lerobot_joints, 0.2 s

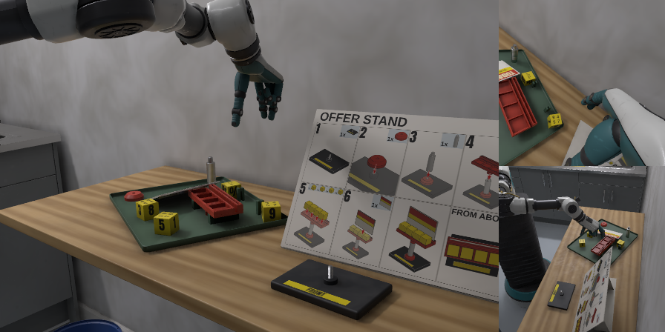R joints -8 102 91 87 -47 33, 463 -606 260, 2 8 -100, 92 -40 -2, 96, tips 15 -12 123, 23 106 124, 6 106 125, -10 40 66, -21 39 60. Torso joints 389. Base. Camera -568 -800 424, 95 19 -25, 18 -98 -4
{"j1.pos": -7.5, "j2.pos": 101.7, "j3.pos": 91.1, "j4.pos": 86.9, "j5.pos": -47.5, "j6.pos": 32.7, "grip.pos": 100, "thumb_x.pos": 15.0, "thumb_y.pos": -12.3, "thumb_z.pos": 123.0, "index_x.pos": 23.3, "index_y.pos": 105.5, "index_z.pos": 124.3, "middle_x.pos": 6.1, "middle_y.pos": 106.3, "middle_z.pos": 125.3, "ring_x.pos": -9.8, "ring_y.pos": 40.2, "ring_z.pos": 66.3, "little_x.pos": -21.5, "little_y.pos": 38.6, "little_z.pos": 59.8, "t1.pos": 388.9, "forward.pos": 0.0, "left.pos": 0.0, "turn_left.pos": 0.0}

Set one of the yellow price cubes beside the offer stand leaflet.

{"j1.pos": -3.2, "j2.pos": 90.8, "j3.pos": 91.7, "j4.pos": 71.9, "j5.pos": -52.0, "j6.pos": 41.4, "grip.pos": 100, "thumb_x.pos": 14.9, "thumb_y.pos": -12.0, "thumb_z.pos": 123.1, "index_x.pos": 23.1, "index_y.pos": 105.6, "index_z.pos": 124.3, "middle_x.pos": 5.9, "middle_y.pos": 106.3, "middle_z.pos": 125.3, "ring_x.pos": -9.8, "ring_y.pos": 40.2, "ring_z.pos": 66.1, "little_x.pos": -21.3, "little_y.pos": 38.6, "little_z.pos": 59.8, "t1.pos": 388.9, "forward.pos": 0.0, "left.pos": 0.0, "turn_left.pos": 0.0}
